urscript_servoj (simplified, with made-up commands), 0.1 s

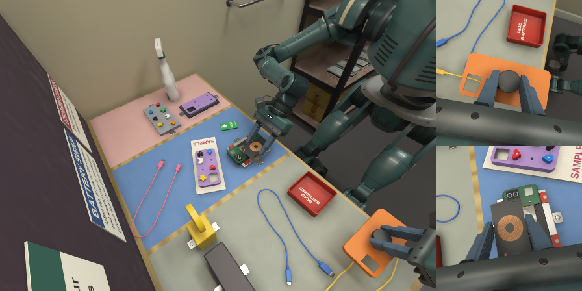R joints 51 35 -58 115 -150 89 59, 518 -130 57, 60 3 -80, 5 -100 0, 50. L joints 49 48 -30 92 -88 96 -53, 494 241 117, 5 -56 -83, -100 -9 0, 32. Torso joints 261. Base. Camera 814 172 584, -29 -55 -78, -84 54 -7
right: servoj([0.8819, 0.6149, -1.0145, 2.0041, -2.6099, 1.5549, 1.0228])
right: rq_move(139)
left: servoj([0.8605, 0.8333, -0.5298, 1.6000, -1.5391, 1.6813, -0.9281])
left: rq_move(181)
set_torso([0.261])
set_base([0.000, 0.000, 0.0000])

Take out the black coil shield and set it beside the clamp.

right: servoj([0.9145, 0.5026, -1.0743, 1.9881, -2.6550, 1.6248, 1.0912])
right: rq_move(146)
left: servoj([0.8576, 0.8337, -0.5297, 1.5997, -1.5395, 1.6788, -0.9304])
left: rq_move(255)
set_torso([0.262])
set_base([0.000, 0.000, -0.0001])
